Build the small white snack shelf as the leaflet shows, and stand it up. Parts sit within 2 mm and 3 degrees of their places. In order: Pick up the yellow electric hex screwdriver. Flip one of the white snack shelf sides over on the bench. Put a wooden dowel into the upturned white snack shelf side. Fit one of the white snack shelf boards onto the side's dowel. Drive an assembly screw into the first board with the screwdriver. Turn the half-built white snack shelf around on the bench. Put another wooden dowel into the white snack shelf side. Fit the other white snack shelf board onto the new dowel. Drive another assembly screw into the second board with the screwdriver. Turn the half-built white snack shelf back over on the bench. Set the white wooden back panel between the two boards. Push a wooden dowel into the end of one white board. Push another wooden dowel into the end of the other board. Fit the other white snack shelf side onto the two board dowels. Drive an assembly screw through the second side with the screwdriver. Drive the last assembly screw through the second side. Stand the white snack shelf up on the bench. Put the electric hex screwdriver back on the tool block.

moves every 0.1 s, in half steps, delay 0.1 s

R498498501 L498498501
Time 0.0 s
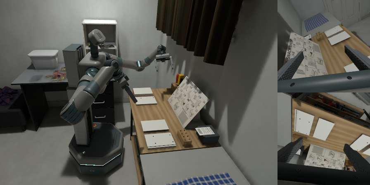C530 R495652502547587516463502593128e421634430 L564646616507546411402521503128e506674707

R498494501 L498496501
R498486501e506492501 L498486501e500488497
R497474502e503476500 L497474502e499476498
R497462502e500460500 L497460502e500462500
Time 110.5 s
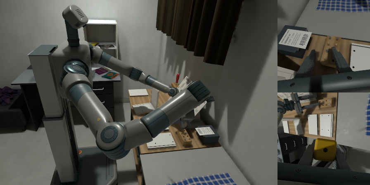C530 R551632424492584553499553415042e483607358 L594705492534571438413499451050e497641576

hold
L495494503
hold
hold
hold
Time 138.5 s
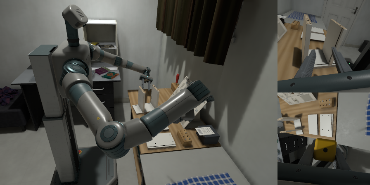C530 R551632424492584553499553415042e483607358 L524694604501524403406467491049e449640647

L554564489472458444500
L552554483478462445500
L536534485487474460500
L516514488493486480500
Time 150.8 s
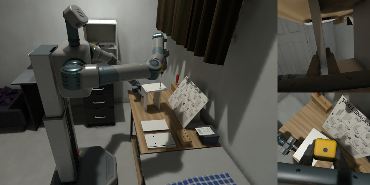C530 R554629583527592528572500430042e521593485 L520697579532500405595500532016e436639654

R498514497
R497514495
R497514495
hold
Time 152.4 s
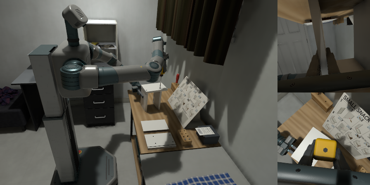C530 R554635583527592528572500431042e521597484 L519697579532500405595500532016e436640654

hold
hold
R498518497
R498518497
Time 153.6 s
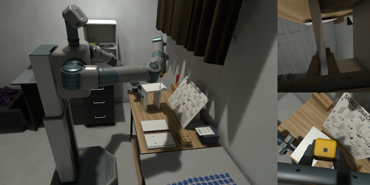C530 R554637583526592528573500432042e521598484 L520697579532500405595500532016e436640654

R499516496
R499518496
hold
R499516496
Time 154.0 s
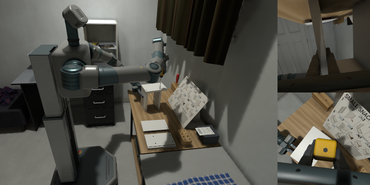C530 R554637583526592528573500432042e521598484 L520697579532500405595500532016e436640654

R499518496
hold
R499518496
hold
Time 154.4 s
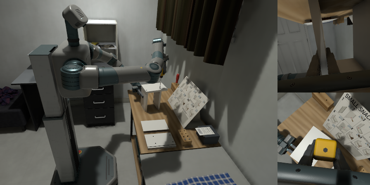C530 R554638583526592528573500432042e521599483 L520697579532500405595500532016e436640654

R499518496
R499518496
R499518496
R499518496
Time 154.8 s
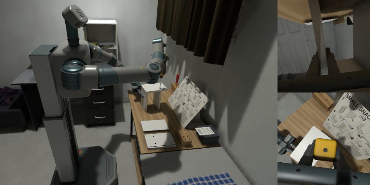C530 R554639583526592528574500432042e521599483 L519697579532499405595500532016e436640654

R500518497
R500518497
R499518496
R499518496
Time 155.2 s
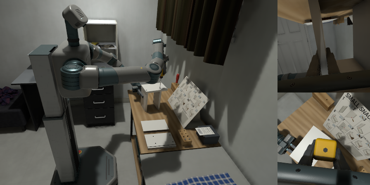C530 R554639583526593528574500432042e521599483 L519697579531499405595500531016e436640654

R499518496
R499518496
R499518496
R500518497
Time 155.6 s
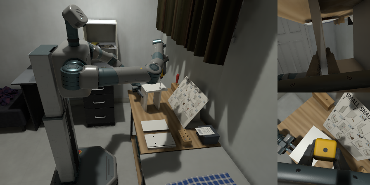C530 R554640583526592528574500433042e521600483 L519697579531500405595500531016e436640654

R500518497
R500518497
R499518496
R499518496
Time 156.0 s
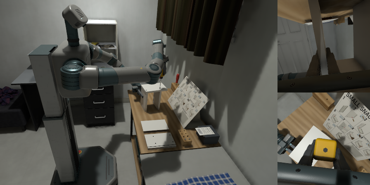C530 R554640583526593528574500433042e521600483 L519697579531499405595500531016e436640654

R499518496
R500518497
R500518497
R500518497
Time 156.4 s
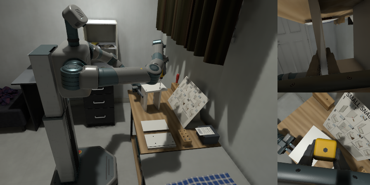C530 R554641583526593528574500433042e521600483 L519697579531499405595500531016e436640654

R500518497
R500518497
R499518496
hold
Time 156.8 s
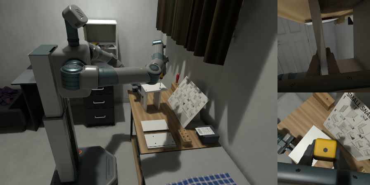C530 R554641583526593528574499433042e521600483 L519697579531499405595500531016e437640654

R500518497
R500518497
hold
R500518497
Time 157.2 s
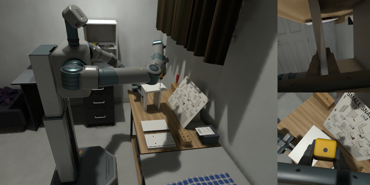C530 R554642583526593528574499433042e521601483 L519697579531499405595500531016e437640654

hold
R500518497
hold
R500518497
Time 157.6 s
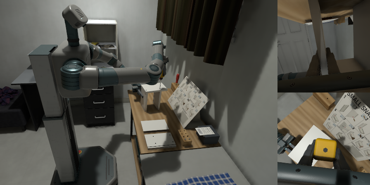C530 R554642583526593528575499433042e521601483 L519697579530499405595500530016e437640654

hold
R500518497
hold
R499518496
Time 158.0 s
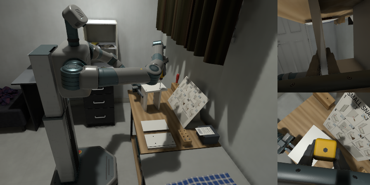C530 R554643583526593528575499434042e521601483 L519697579530499405595500530016e437640654

hold
R500518497
R500520497
hold
hold
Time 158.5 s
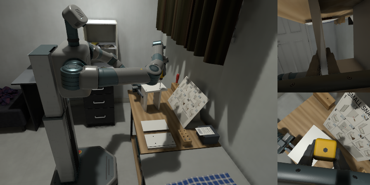C530 R554643583526593528575499434042e521601483 L519697579530500405595500530016e437640653

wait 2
R500504497
R500492497
R500490497501502502500
R499488498503494500500
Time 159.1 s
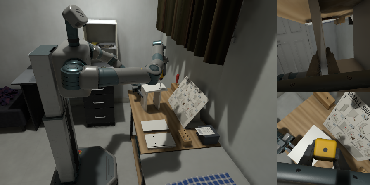C530 R554643583525593527575499434042e521601483 L519697579530500405595500530016e437640654

R494488499503488500500
R492488499502486499500
R490488497500484500500
R495488496500486500500
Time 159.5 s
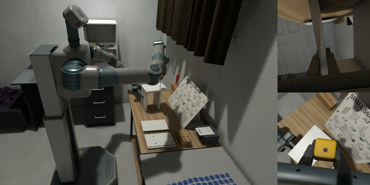C530 R553641583523593530580500440042e522600482 L519697579532500405595500532016e435639654

R498486497500490500500
R498486497
R498488497
hold
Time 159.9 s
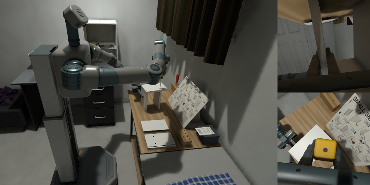C530 R554640583521593531583500444042e522599481 L520697579532500405595500532016e436639654

hold
hold
R496472473502504503500
R496452449505506507500
R495452413508510511500
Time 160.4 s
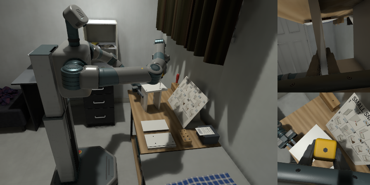C530 R554637581521593531582501443042e522599481 L520697579532500405595500532016e436639654

R494472387510514518500e523526398
R494490370511516519500
R493496365512518521500
R493496365511518519500
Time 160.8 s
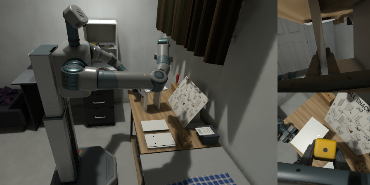C530 R553633562515592536576512436042e527601463 L520697579532500405595500532016e436639654

R492498366509518520500 L499492498
R492496366509516520500 L500476497503500490500
R492496366511516522500e486540380 L502460496507500478500e499480508
R493496365512516521500 L505462497513500456500
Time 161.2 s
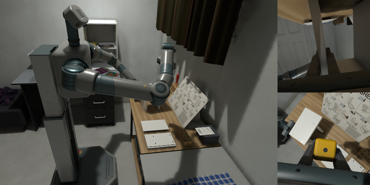C530 R552633536507591542565527429042e527609434 L520695579532500405595496532016e435638655

R492496364512518521500 L507478495521500436500
R493496365511518519500 L511492495526500426500
R493496365509518520500 L513498494526500423500
R494496367509516520500 L513500494526498423500
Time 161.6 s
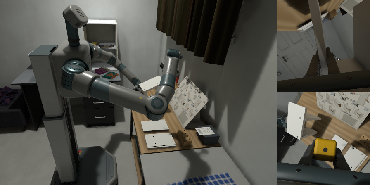C530 R552632512502588548553540425042e521614412 L522693578532501405584454528016e434639655

R494496367512516521500 L511498495526498423500
R494494367512518521500 L513498494527498424500
R493494365511518519500 L513498494526498426500
R494494367511518519500 L515498494526498426500e508518487
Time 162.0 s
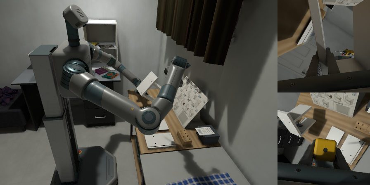C530 R551632492497585553541550423042e514617396 L524693578533502406557420518016e433642654

R494496367511516519500 L514500495525498428500e508518487
R496496369511516519500 L517498496527498427500e508520487
R496494369511516519500 L515498494525500428500
R496494369511518519500 L515498494524500427500
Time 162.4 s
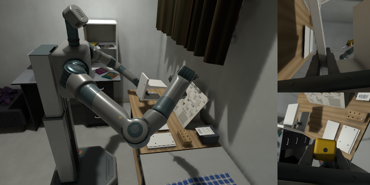C530 R551632468493580560526559424042e502618379 L527694577534503406515401502016e433645652

R496494369511518519500 L515498494524500427500
R494494370509518520500 L518498495524498427500
R495494371509516520500 L518500495524498429500
R497494370511516519500 L520500493524498429500
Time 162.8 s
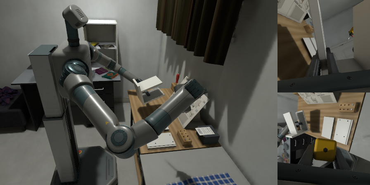C530 R551631445490574566510567426042e489617366 L531695576535502406468406486016e433649649

R497494377510516518500 L518500495524498429500
R496494415506512513500 L521498492524498429500
L523500494522498431500
L527500493522500431500e524526468
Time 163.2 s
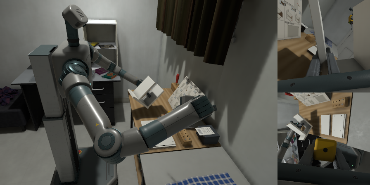C530 R551631425489569571497572430042e480614358 L535696575536502407430435471016e434655645

L531502495522500431500
L537502491524500429500
L542506487522498433500
L538518488515498452500
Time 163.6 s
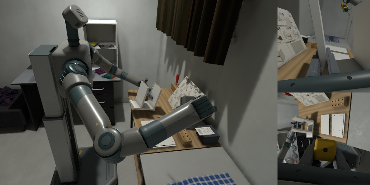C530 R551631425489569571496571430042e480614358 L541697574536501407409479464016e438659639

L528530490506498474500
L514536495
L503534498
L497520500
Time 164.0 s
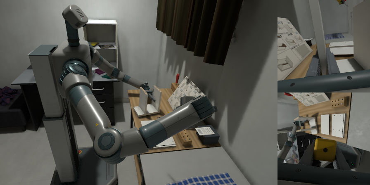C530 R551631425489569571496571430042e480614358 L546703572537500407407499463016e444664631

hold
L497498500500500503500
hold
R497496500 L498494501
